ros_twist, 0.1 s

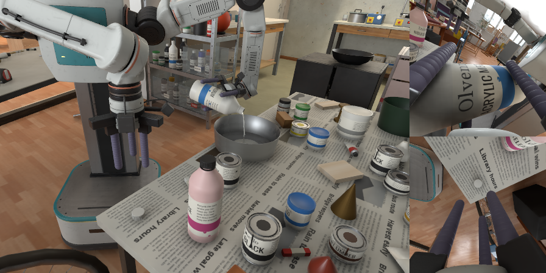R 612 224 812, 0 0 -100, 44 90 0, 52. L 201 464 823, 62 -78 9, -61 -41 68, 107. Camera 1130 317 1157, -87 13 -48, 12 99 5

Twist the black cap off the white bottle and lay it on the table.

right_twist: {linear: {x: 0.000, y: 0.000, z: 0.000}, angular: {x: 0.00, y: 0.00, z: 0.00}}
right_gripper: {position: 0.052}
left_twist: {linear: {x: 0.000, y: 0.000, z: 0.000}, angular: {x: 0.00, y: 0.00, z: 0.00}}
left_gripper: {position: 0.098}
